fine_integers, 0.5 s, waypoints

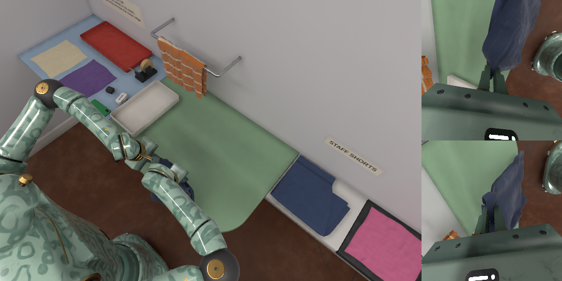R 461 -111 262, 36 6 -93, -93 -1 -36, 12. L 463 26 270, 37 -5 -93, -93 -2 -37, 9. Base. Camera 284 -417 1129, 38 34 -86, 66 -75 -1
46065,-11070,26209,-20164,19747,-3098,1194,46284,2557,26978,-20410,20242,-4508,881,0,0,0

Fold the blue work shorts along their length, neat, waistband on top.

45889,-10826,23005,-20164,19745,-3106,632,46113,2759,23542,-20421,20250,-4507,549,4,-6,-3
